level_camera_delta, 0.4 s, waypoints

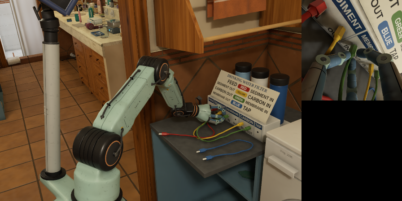R 306 720 1353, 89 40 24, 41 -44 -79, 11, tips 0 -11 146, 17 10 147, -9 5 147. Base. Camera 1487, -3 41 91, 100 7 0

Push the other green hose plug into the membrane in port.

R501501501500500500489t500507499i500500500m507492496 B500500500
